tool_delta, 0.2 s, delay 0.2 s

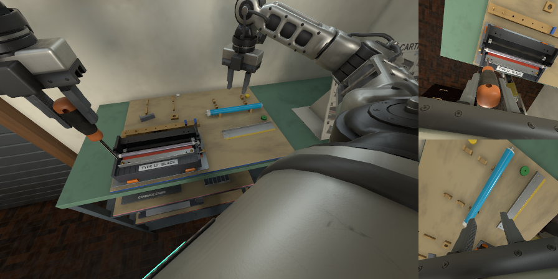R 99 271 456, 0 100 0, 84 0 -54, 45. L -251 184 200, 2 100 0, 96 -1 28, 33. Base. Head -38 51. Camera 419, 0 78 63, 100 0 0

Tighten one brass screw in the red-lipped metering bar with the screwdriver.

R500500500 L500500498500500498467 B500500500
